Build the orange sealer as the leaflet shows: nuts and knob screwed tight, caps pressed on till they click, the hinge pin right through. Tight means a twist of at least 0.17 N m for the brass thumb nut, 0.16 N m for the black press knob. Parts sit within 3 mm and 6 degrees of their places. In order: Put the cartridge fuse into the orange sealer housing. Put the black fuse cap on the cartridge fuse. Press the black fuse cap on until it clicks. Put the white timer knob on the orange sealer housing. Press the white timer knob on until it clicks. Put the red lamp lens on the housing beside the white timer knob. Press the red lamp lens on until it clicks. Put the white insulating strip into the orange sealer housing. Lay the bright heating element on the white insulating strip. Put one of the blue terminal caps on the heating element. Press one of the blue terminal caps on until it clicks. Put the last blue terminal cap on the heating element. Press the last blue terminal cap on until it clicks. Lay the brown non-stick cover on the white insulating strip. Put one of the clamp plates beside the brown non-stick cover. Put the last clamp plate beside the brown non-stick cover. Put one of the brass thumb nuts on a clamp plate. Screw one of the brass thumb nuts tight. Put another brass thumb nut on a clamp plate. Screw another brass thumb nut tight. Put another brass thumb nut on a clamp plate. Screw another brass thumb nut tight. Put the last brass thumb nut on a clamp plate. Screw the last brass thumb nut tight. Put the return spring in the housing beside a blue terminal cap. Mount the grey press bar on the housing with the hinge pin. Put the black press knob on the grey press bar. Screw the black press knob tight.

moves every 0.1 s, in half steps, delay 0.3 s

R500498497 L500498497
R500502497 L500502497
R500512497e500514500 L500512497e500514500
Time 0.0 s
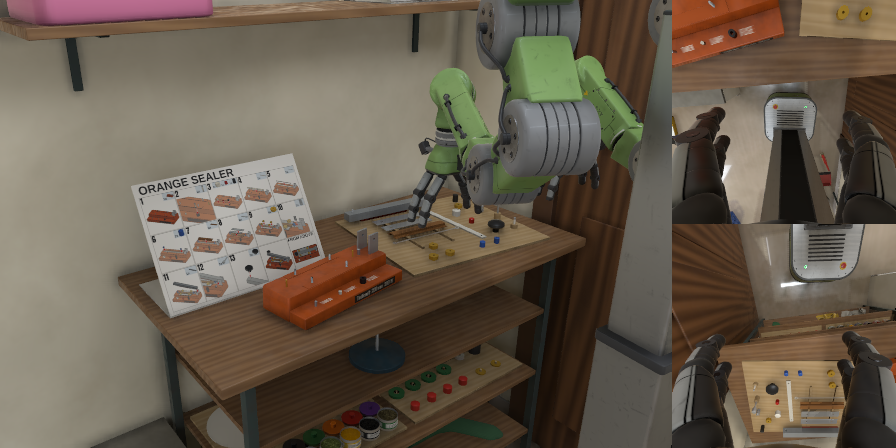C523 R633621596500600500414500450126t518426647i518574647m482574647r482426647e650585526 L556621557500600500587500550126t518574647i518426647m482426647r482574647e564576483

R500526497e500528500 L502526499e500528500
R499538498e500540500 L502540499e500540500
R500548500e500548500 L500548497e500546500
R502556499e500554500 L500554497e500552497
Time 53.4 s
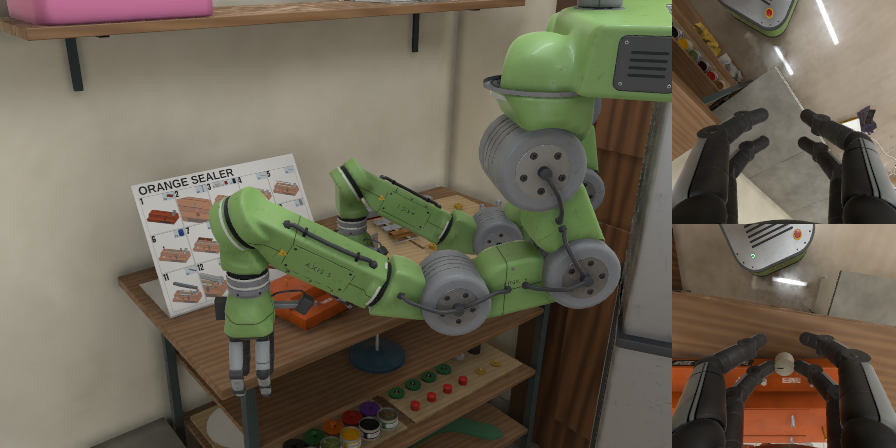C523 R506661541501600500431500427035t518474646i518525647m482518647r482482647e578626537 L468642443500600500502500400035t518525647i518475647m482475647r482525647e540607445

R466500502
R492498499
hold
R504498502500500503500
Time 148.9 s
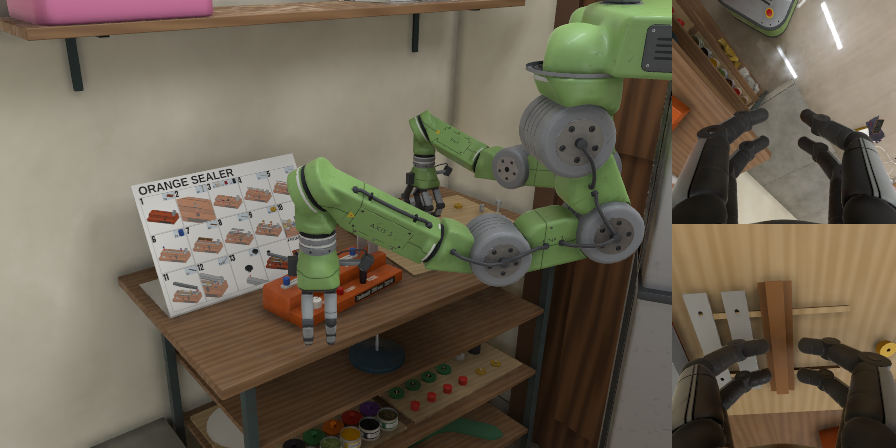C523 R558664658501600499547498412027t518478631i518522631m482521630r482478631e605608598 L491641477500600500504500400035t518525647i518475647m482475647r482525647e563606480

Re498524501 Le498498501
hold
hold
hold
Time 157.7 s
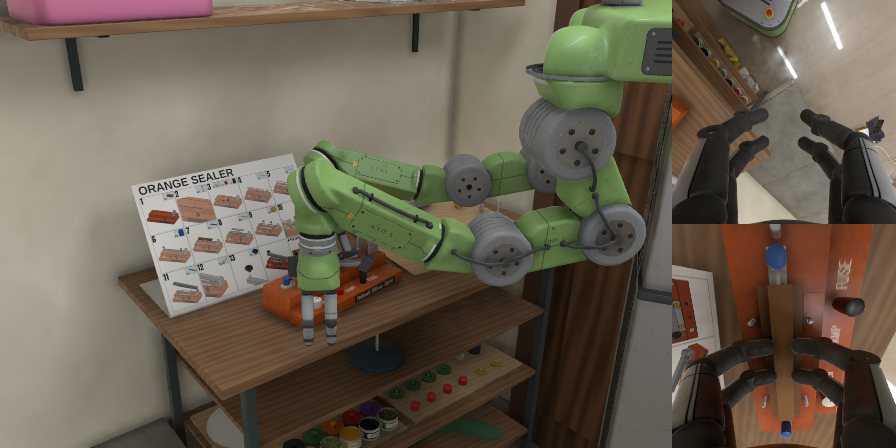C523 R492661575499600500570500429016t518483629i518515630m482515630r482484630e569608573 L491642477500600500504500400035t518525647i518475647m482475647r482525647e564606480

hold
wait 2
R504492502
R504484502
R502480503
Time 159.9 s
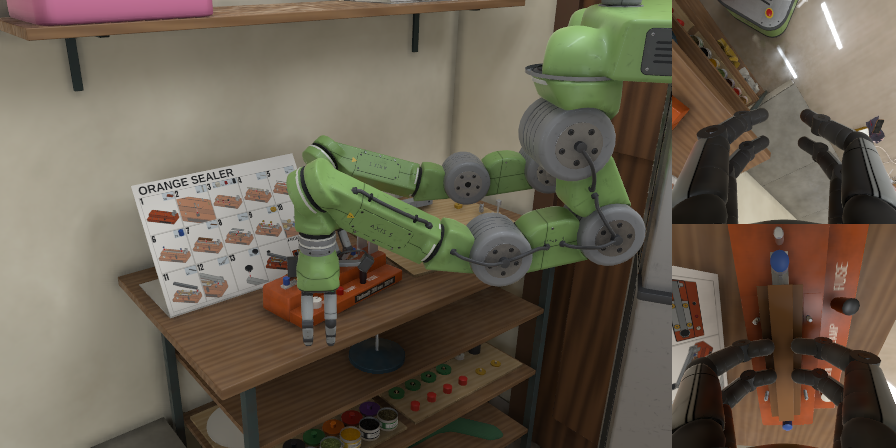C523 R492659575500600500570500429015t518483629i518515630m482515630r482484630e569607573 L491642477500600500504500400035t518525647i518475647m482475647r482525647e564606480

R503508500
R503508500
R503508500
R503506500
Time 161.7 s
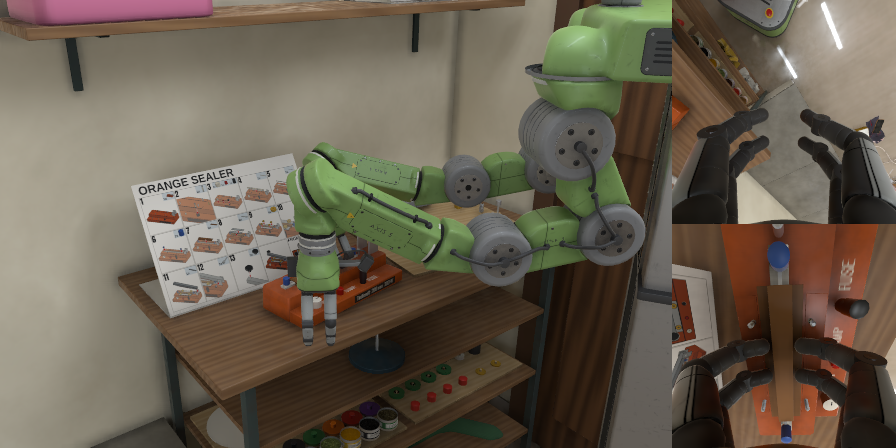C523 R492662575500600500571500429025t518478630i518520630m482520630r482479631e569608573 L491642477500600500504500400035t518525647i518475647m482475647r482525647e564606480

hold
R503494500
R503490500
R503478500
R503472500
R503478500
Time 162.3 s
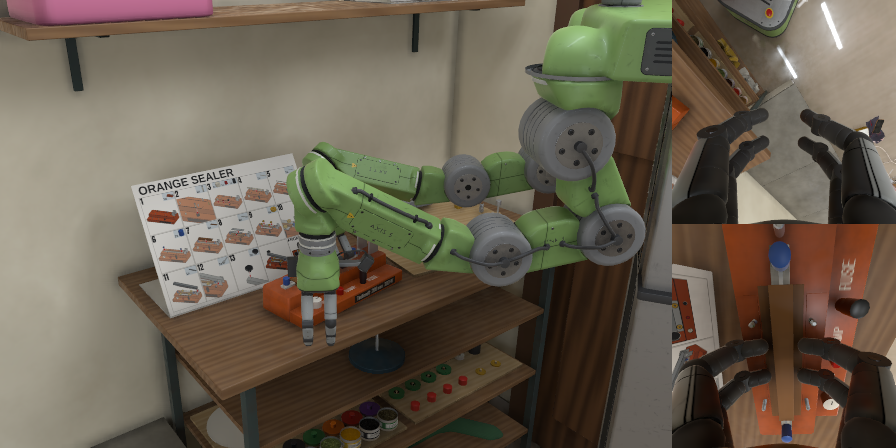C523 R492662575500600500571500429028t518477630i518522630m482522630r482478631e569608573 L491642477500600500504500400035t518525647i518475647m482475647r482525647e564606480

hold
hold
hold
R514480517500502500500t500498500i500503500m500503500r500498500
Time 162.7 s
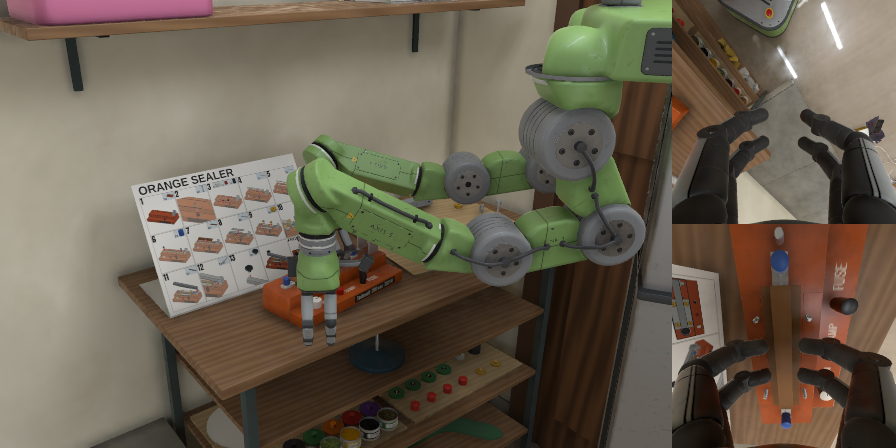C523 R492658575500600500571500429028t518477630i518522630m482522630r482478631e569607573 L491642477500600500504500400035t518525647i518475647m482475647r482525647e564606480

R529462536500504500500
R551456567500506500500r500498500
R568462592500508500500
R580468607499508498500
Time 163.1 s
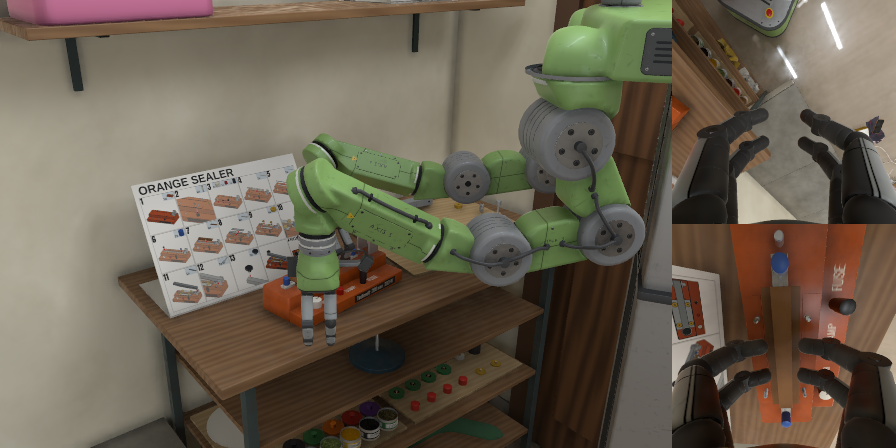C523 R493656576500600500570500429029t518477630i518522630m482522630r482478631e569606573 L491642477500600500504500400035t518525647i518475647m482475647r482525647e564606480

R582474613500508497500
R584482615500510497500
R582490616500510497500
R579500619500510497500
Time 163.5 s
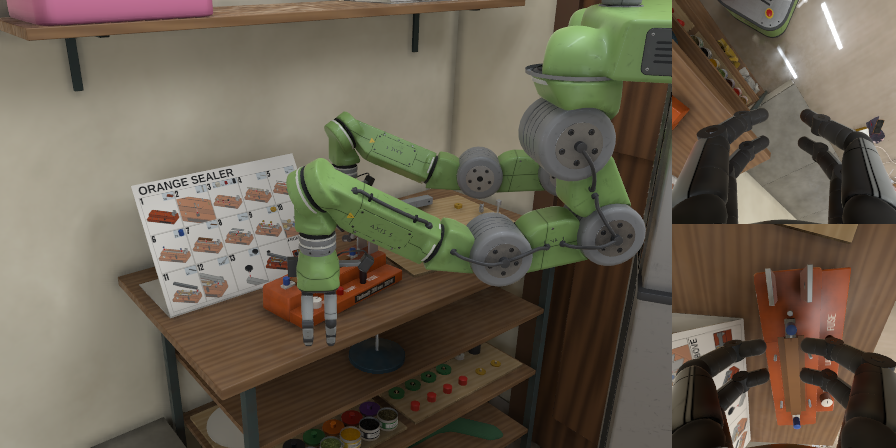C523 R505648593499600500567501425033t518475630i518525630m482525630r482476631e579605580 L491642477500600500504500400035t518525647i518475647m482475647r482525647e564606480

R573508621502510499500
R565518624502510499500
R561526625502510499500
R560536624502510499500e510504548
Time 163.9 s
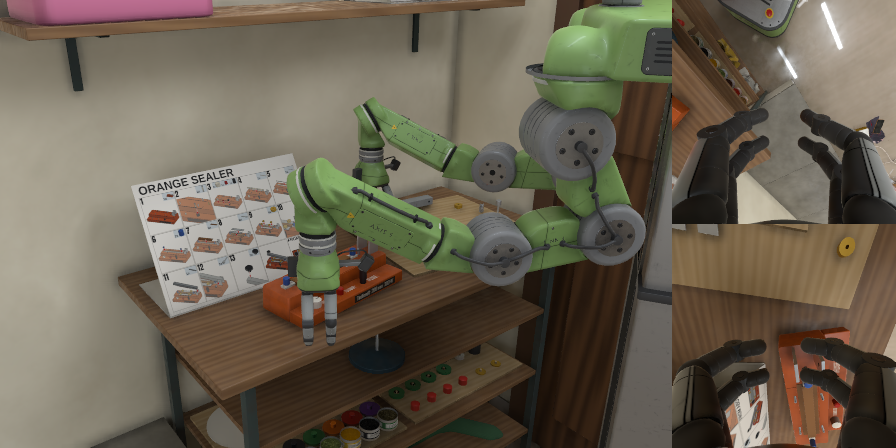C523 R521646617499600499561500421033t518475630i518525630m482525630r482476631e589605587 L491642477500600500504500400035t518525647i518475647m482475647r482525647e564606480

R562542620502508499500
R565550614502508499500
R566554609503508500500
R557556590503508500500
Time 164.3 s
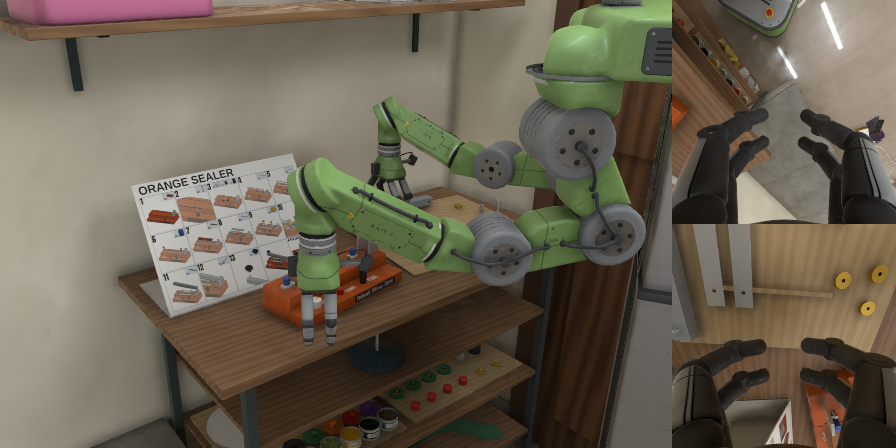C523 R534651642500600499556500417033t518475630i518525630m482525630r482476631e593606596 L491642477500600500504500400035t518525647i518475647m482475647r482525647e564606480

R542550566503506500500
R526532536503504500500
hold
R502500499
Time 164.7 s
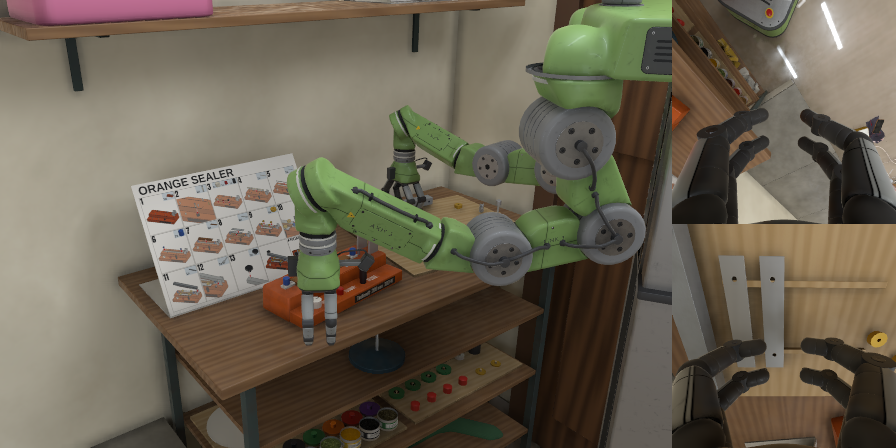C523 R546662664500600499551499414033t518475630i518525630m482525630r482476631e595609606 L491641477500600500504500400035t518525647i518475647m482475647r482525647e564606480

hold
hold
hold
hold
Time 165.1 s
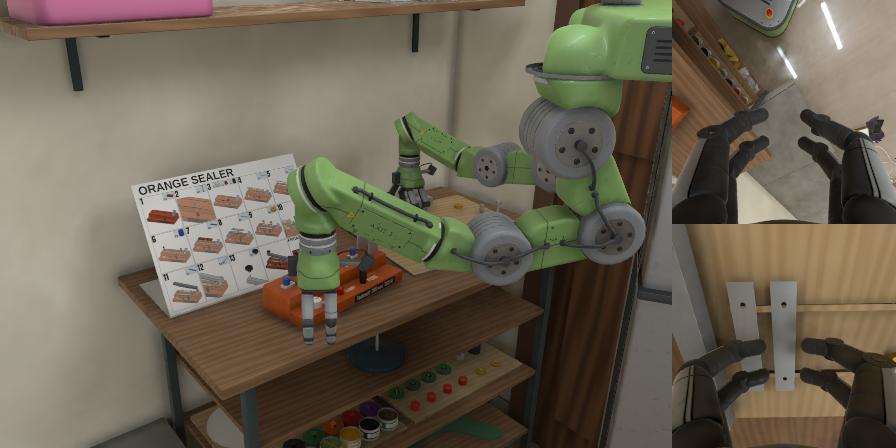C523 R549667669500600500549500413033t518475630i518525630m482525630r482476631e596611608 L491641477500600500504500400035t518525647i518475647m482475647r482525647e564606480

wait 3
R500498497
hold
R500498497
hold
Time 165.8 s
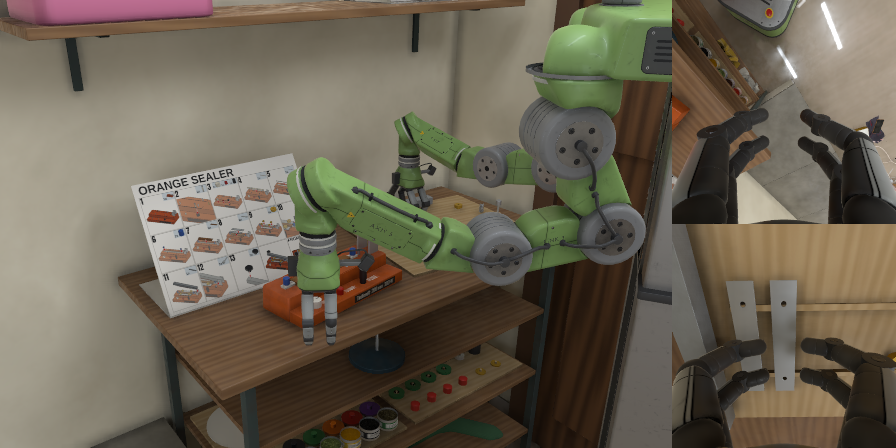C523 R549667669500600500549500413033t518475630i518525630m482525630r482476631e596611608 L491641477500600500504500400035t518525647i518475647m482475647r482525647e564606480

hold
R502516499
R502532499500502500500
R502536499
R502530499
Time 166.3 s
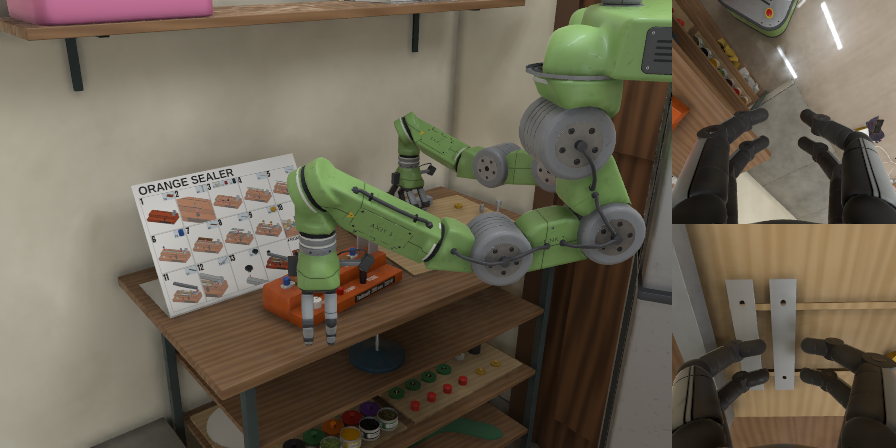C523 R549667669500600500549500413033t518475630i518525630m482525630r482476631e596611608 L491641477500600500504500400035t518525647i518475647m482475647r482525647e564606480

R502518499
hold
hold
hold
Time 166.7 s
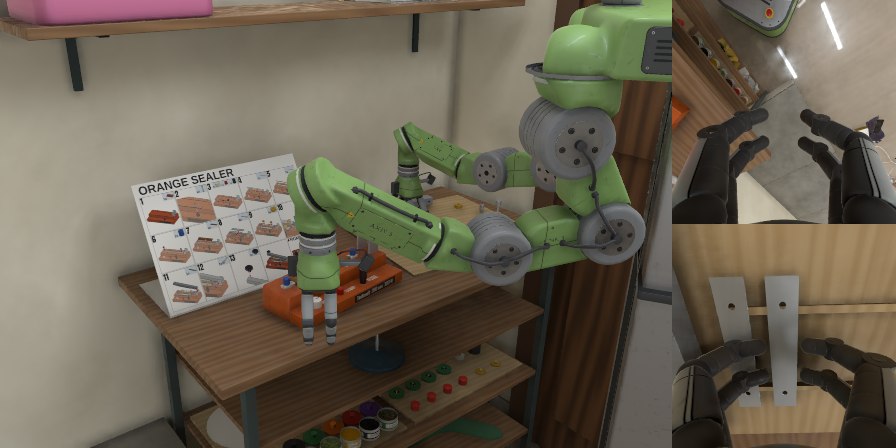C523 R549674668501600500549499413033t518475630i518525630m482525630r482476631e596613608 L491642477500600500504500400035t518525647i518475647m482475647r482525647e564606480

Rt500506500i500495500m500495500r500505500
hold
Rr500505500
Rt500502500i500495500m500495500r500505500
Rt500497500i500500501m500500501r500505500
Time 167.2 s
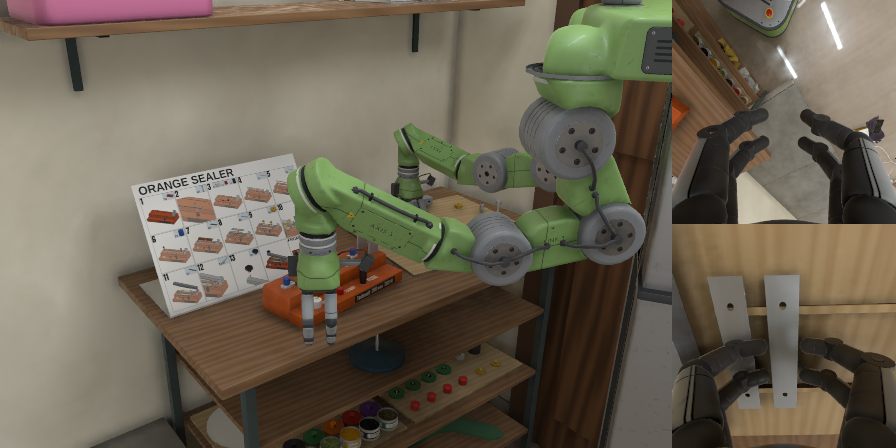C523 R549674669500600500549500413029t518478630i518523630m482523630r482478631e596614608 L491641477500600500504500400035t518525647i518475647m482475647r482525647e564606480

Rt500498500i500498499m500498499r500502499
Rt500502498i500493496m500493496r500507496
Rt500506497i500488494m500488494r500511494
Rt500507497i500487494m500487494r500513493
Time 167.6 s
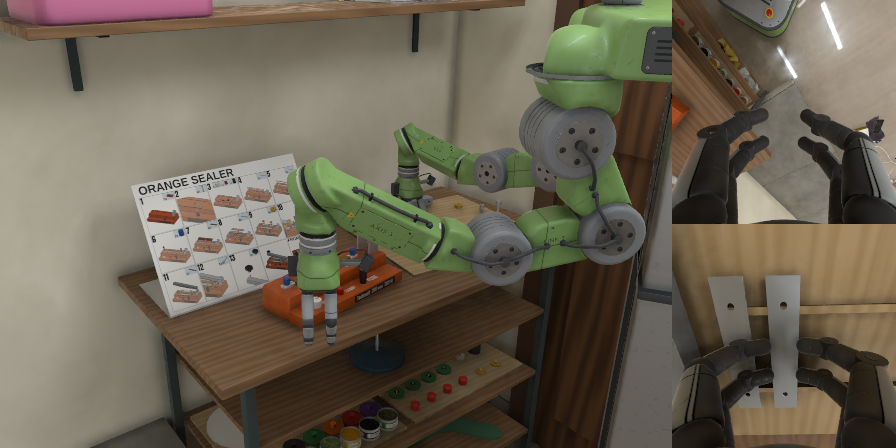C523 R549674669500600500549500413025t518479630i518521631m482521631r482481631e596614608 L491641477500600500504500400035t518525647i518475647m482475647r482525647e564606480

Rm500487494
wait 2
R499480496
R498460491
R488452482501498502500
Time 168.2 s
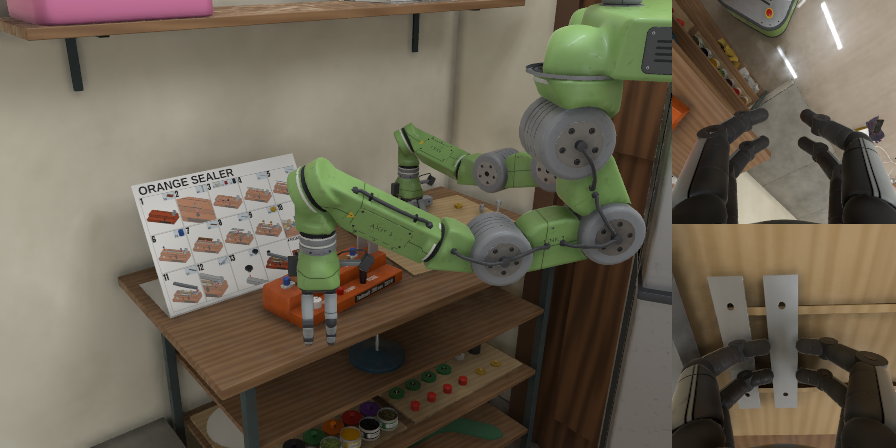C523 R549674669500600500549500413024t518480630i518520630m482520631r482480631e596614608 L491641477500600500504500400035t518525647i518475647m482475647r482525647e564606480

R478456466500496500500
R461452441500494500500
R446444423500494500500
R437442407497492500500
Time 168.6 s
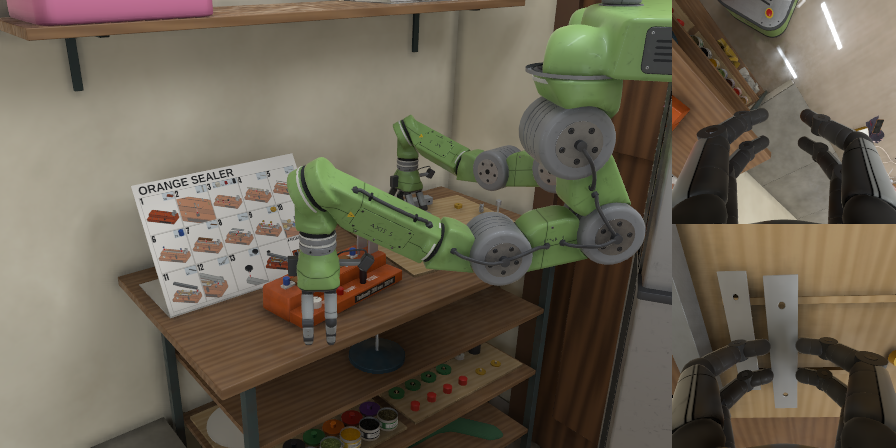C523 R547667666500600501549501413024t518480630i518520631m482520631r482480631e596612607 L491641477500600500504500400035t518525647i518475647m482475647r482525647e564606480

R432444401497492500500
R430448399499492498500
R429454398500492500500
R428460396498490501500
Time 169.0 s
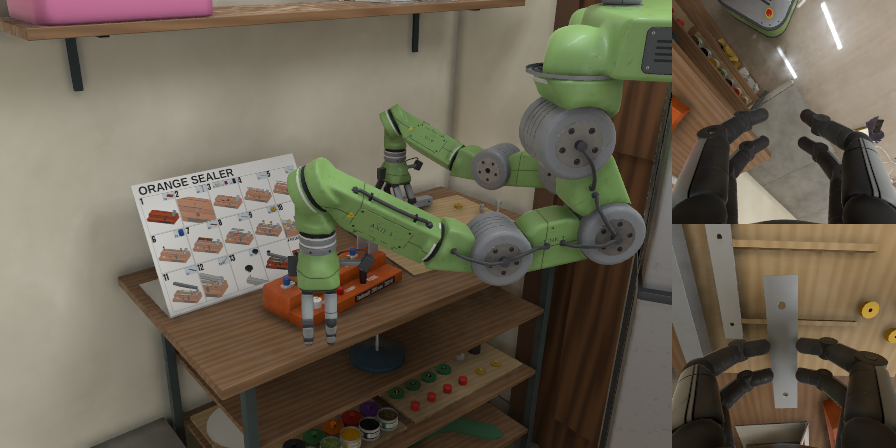C523 R536656650500600500554500416024t518480630i518520631m482520631r482480631e593609600 L491642477500600500504500400035t518525647i518475647m482475647r482525647e564606480

R428468394498490501500
R427474392497490500500
R427482392497490500500
R425490393498490501500e448484467
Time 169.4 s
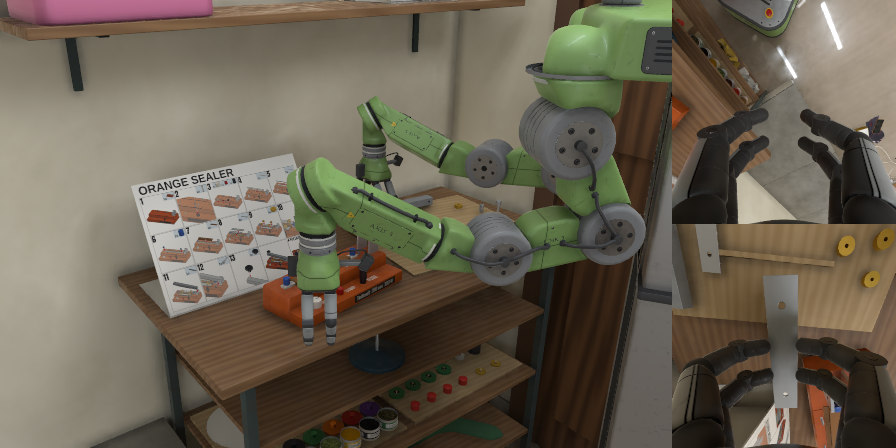C523 R520647628500600501559501419024t518480630i518520631m482520631r482480631e587605593 L491642477500600500504500400035t518525647i518475647m482475647r482525647e564606480

R425498393498490501500e449486464
R427506392500490503500
R427512392500492503500
R427522395500492503500
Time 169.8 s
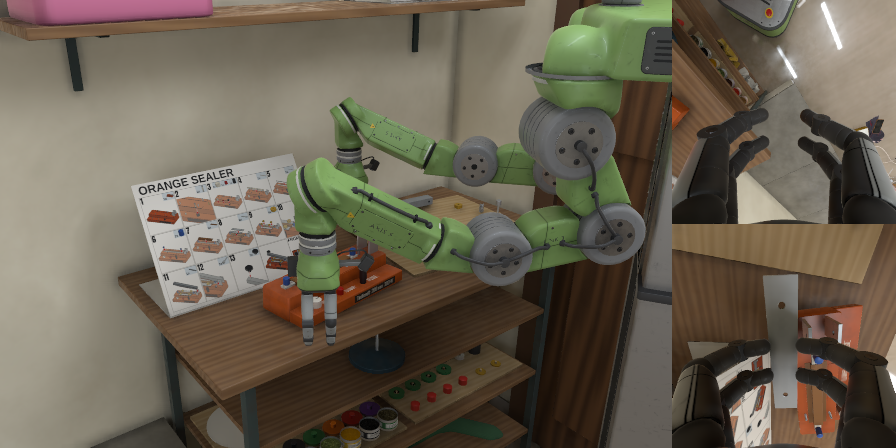C523 R505645606501600500564500424024t518480630i518520631m482520631r482480631e578601586 L491642477500600500504500400035t518525647i518475647m482475647r482525647e564606480

R433532403498490501500
R455550434
R480560468500500503500
R497544492
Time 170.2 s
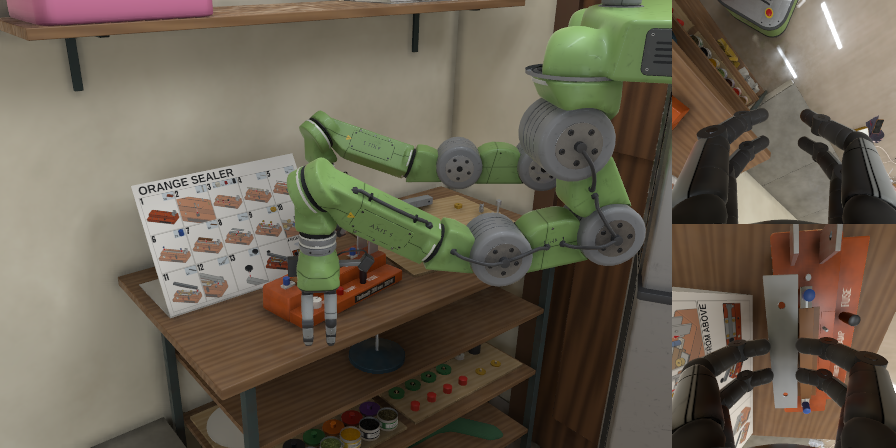C523 R489648584501600501569500428024t518480630i518520631m482520631r482480631e566600578 L491642477500600500504500400035t518525647i518475647m482475647r482525647e564606480

R501516502
hold
hold
hold
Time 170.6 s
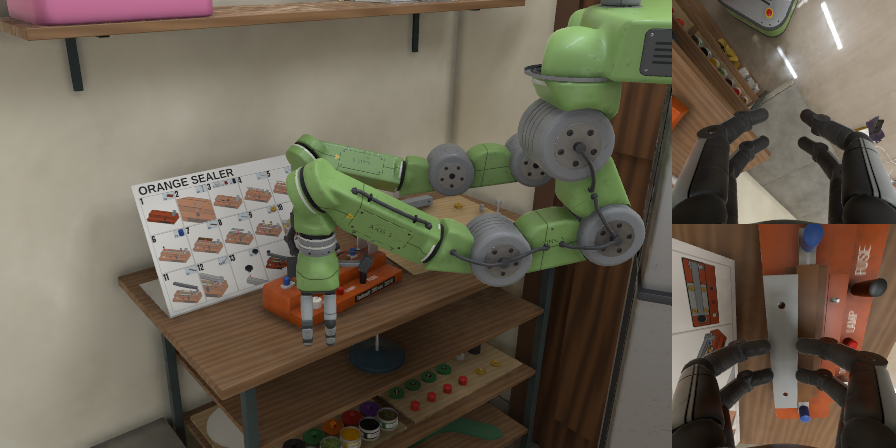C523 R484658577501600501570500429024t518480630i518520631m482520631r482480631e561602574 L491642477500600500504500400035t518525647i518475647m482475647r482525647e564606480

hold
R502500503
R504500505
hold
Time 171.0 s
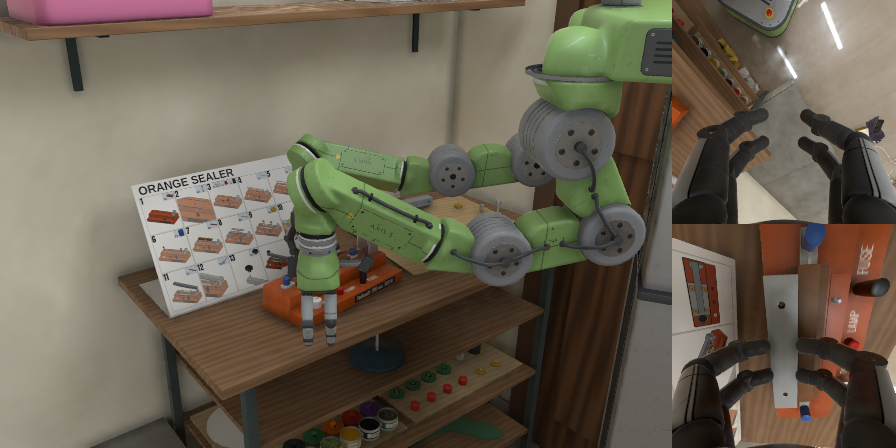C523 R484658577501600500570500429024t518480630i518520631m482520631r482480631e561603574 L491642477500600500504500400035t518525647i518475647m482475647r482525647e564606480

hold
hold
hold
hold
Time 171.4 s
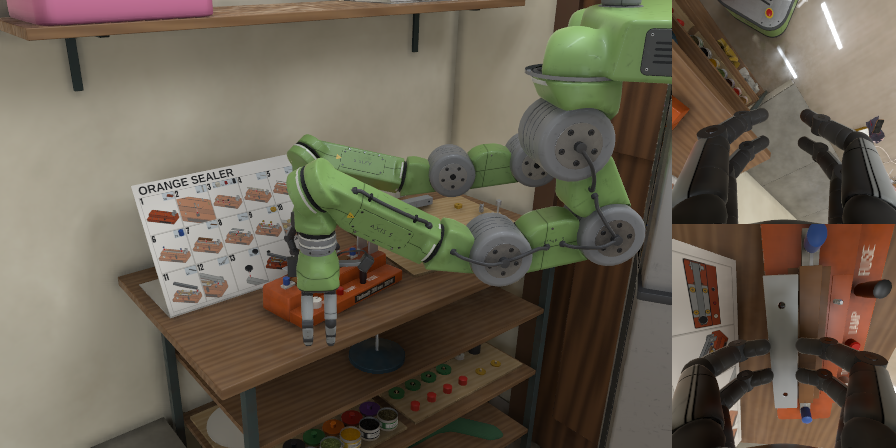C523 R484658577500600500570500429024t518480630i518520631m482520631r482480631e561603574 L491642477500600500504500400035t518525647i518475647m482475647r482525647e564606480

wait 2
R503502500
hold
R503502500
R503502500
R504504502
R504504502
R504504502
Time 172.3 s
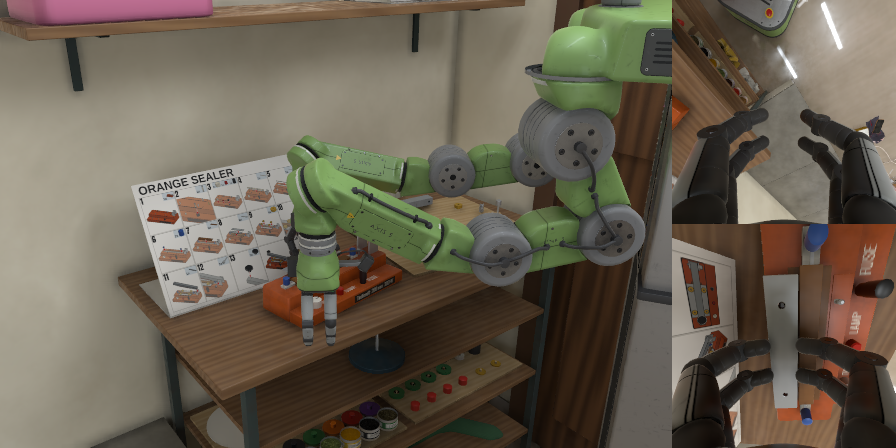C523 R484659577500600500570500429024t518480630i518520631m482520631r482480631e561603574 L491642477500600500504500400035t518525647i518475647m482475647r482525647e564606480

R503504500
hold
hold
hold
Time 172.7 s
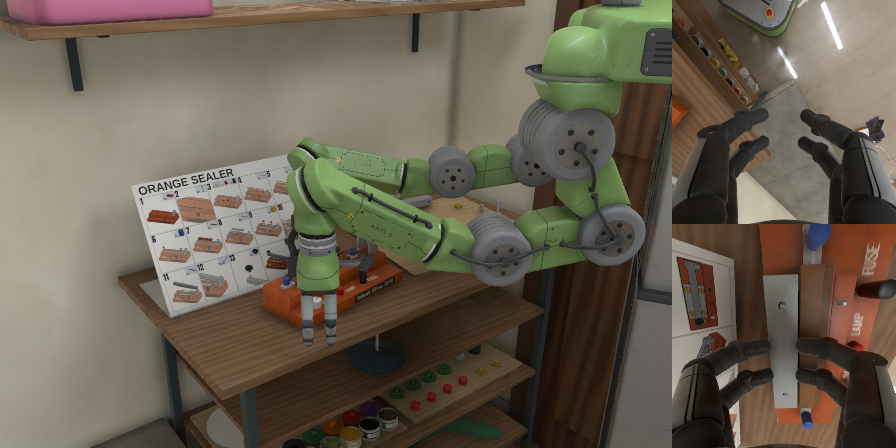C523 R484660578500600500570500429024t518480630i518520631m482520631r482480631e561604574 L491642477500600500504500400035t518525647i518475647m482475647r482525647e564606480

hold
hold
R504496499
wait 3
Rt500504498i500493497m500494497r500507497
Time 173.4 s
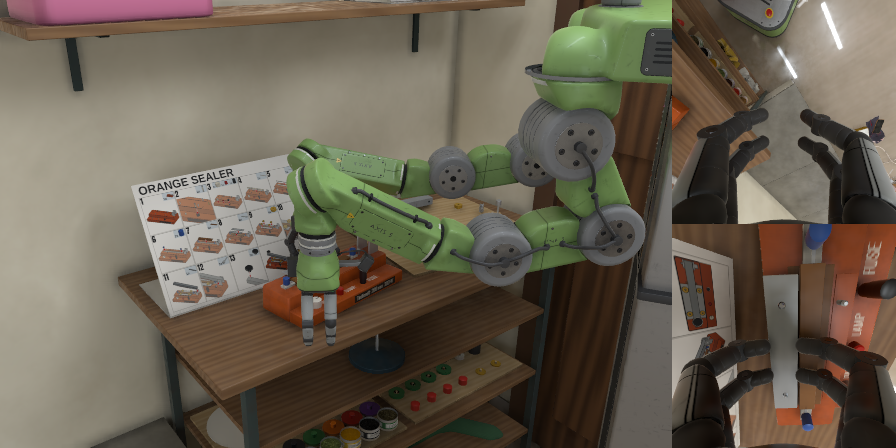C523 R484661577500600500570500429024t518480630i518520631m482520631r482480631e561604574 L491642477500600500504500400035t518525647i518475647m482475647r482525647e564606480

Rt500499500i500499500m500499500r500501500
Ri500501500m500501500r500499500
Rt500498500i500502500m500502500r500498500
Rt500497500i500503500m500503500r500497500
Rt500496500i500505500m500505500r500495500
hold
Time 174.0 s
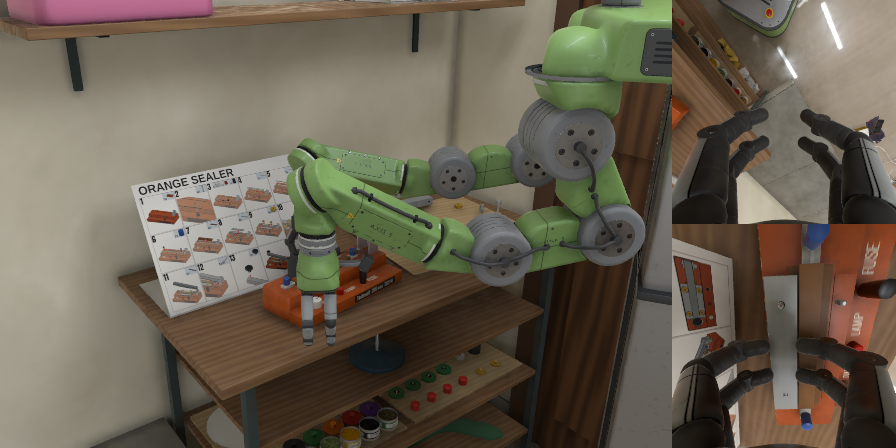C523 R484660577500600500570500429025t518479630i518520631m482520631r482480631e561604574 L491642477500600500504500400035t518525647i518475647m482475647r482525647e564606480

hold
Rm500501500
hold
hold
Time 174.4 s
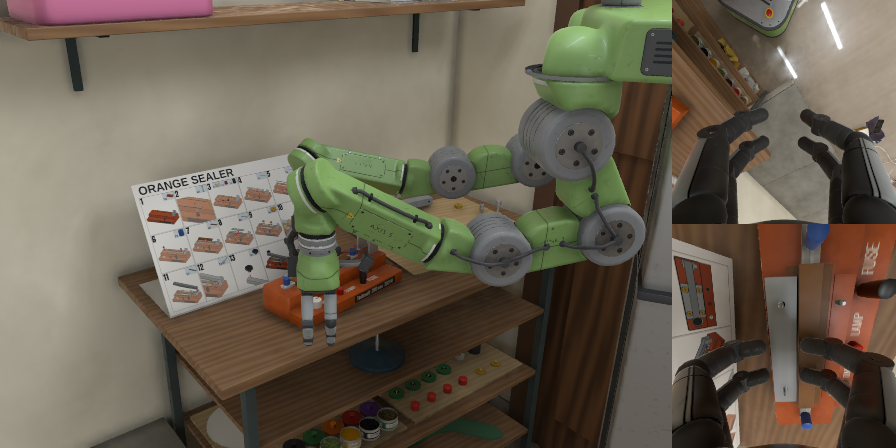C523 R484660577500600500570500429034t518475630i518525631m482525631r482475631e561604574 L491642477500600500504500400035t518525647i518475647m482475647r482525647e564606480

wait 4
R503494500
R503484500
R504474502
R504474502
hold
hold
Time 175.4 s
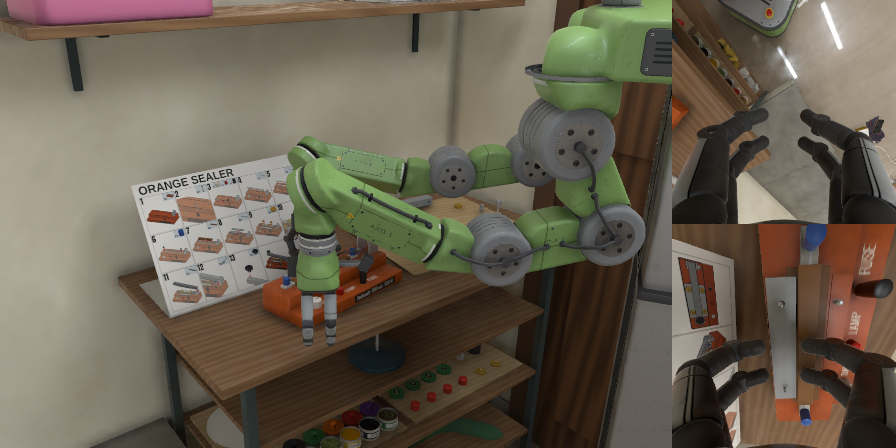C523 R485658577500600500570500429034t518475630i518525631m482525631r482475631e561603574 L491642477500600500504500400035t518525647i518475647m482475647r482525647e564606480

R501498502
hold
R504484502t500495501i500505500m500505500r500495500
R507458505t500491504i500511505m500511505r500489505
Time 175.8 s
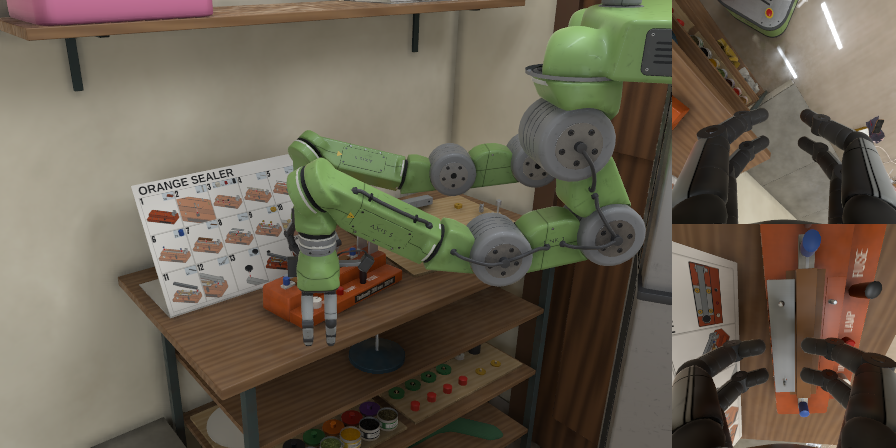C523 R485656577500600500570500429034t518475630i518525631m482525631r482475631e561602574 L491642477500600500504500400035t518525647i518475647m482475647r482525647e564606480

R516442520t500488510i500516513m500516513r500485512
R531448542498504501500t500485515i500515514m500514514r500486514
R549460565500506500500t500484511i500518510m500518510r500482510
R567466590499508498500t500483506i500518505m500518505r500482505
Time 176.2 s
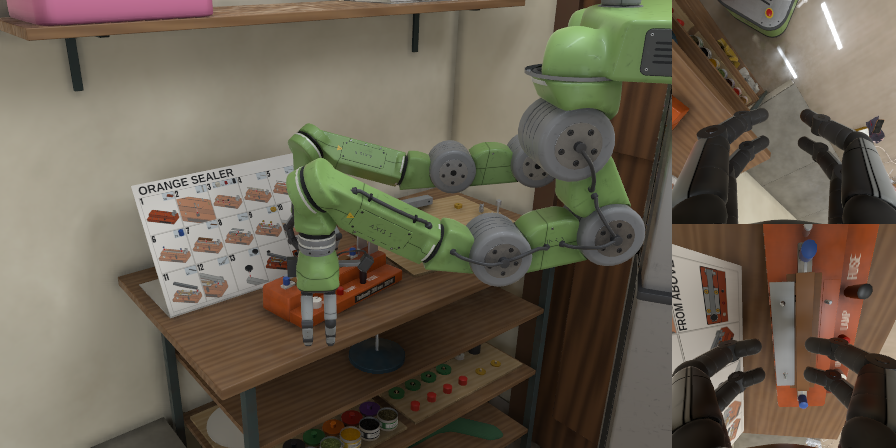C523 R485651578500600500570500429047t518468633i518532634m482532633r482468634e561601574 L491642477500600500504500400035t518525647i518475647m482475647r482525647e564606480

R576474606499508498500t500480502i500519502m500519502r500481502
R581482612499508498500t500479500i500519500m500519500r500481500
R582490613500508497500t500482500i500517500m500517500r500483500
R582496613500510497500e550494540
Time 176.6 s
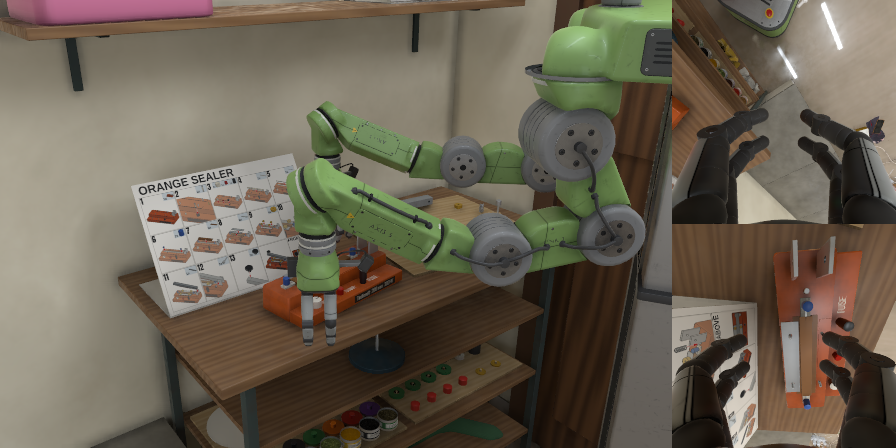C523 R496642593499600500567500425090t518448647i518554647m482554647r482446647e568599579 L491642477500600500504500400035t518525647i518475647m482475647r482525647e564606480

R582506613500510497500t500495500i500505500m500505500e547496537 Le498502501
R584514612502510499500r500499500
R583524611502510499500
R579530609502510499500
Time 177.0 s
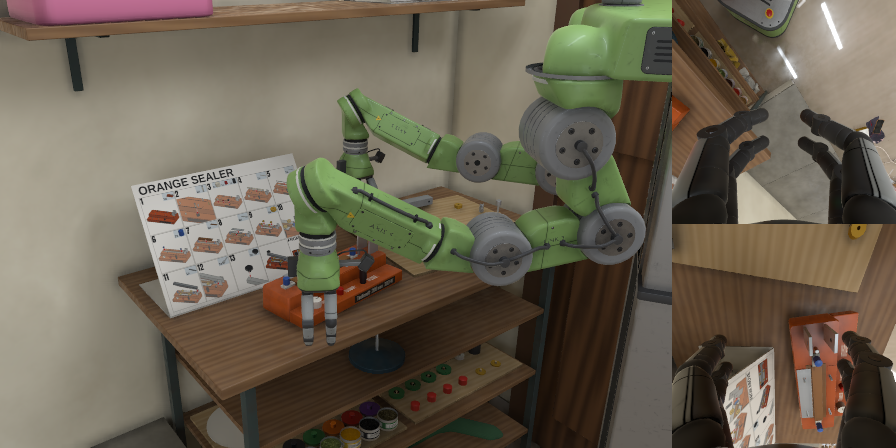C523 R512641616499600499562500421126t518427647i518574647m482574647r482427647e580600588 L491641477500600500504500400035t518525647i518475647m482475647r482525647e564606480

R579538609500508497500
R576544606502508499500
R576550603502508499500
R575554601502508499500
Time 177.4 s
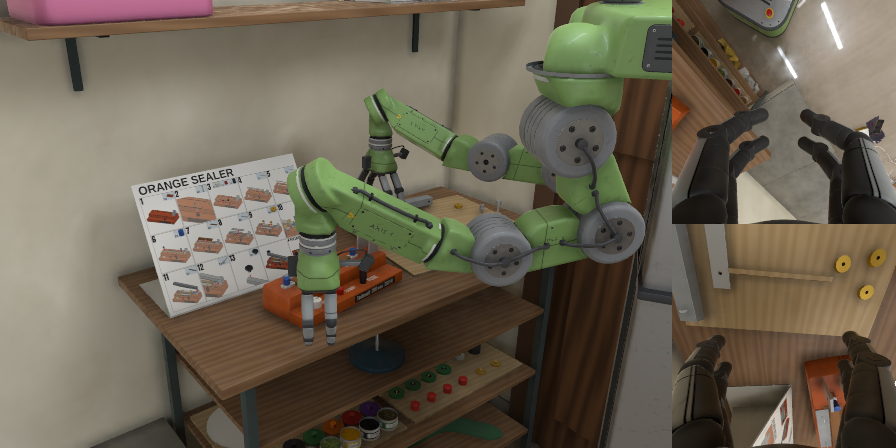C523 R528646639499600499556500417126t518426647i518574647m482574647r482426647e589602595 L491641477500600500504500400035t518525647i518475647m482475647r482525647e564606480

R567558590502508499500
R553558570503508500500
R535544544
R515520519
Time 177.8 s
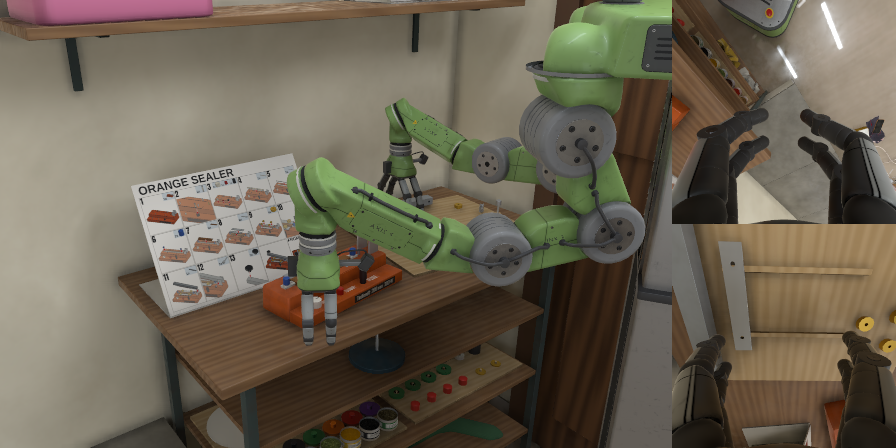C523 R544657660500600499552499414126t518426647i518574647m482574647r482426647e594606604 L491641477500600500504500400035t518525647i518475647m482475647r482525647e564606480

hold
hold
hold
hold
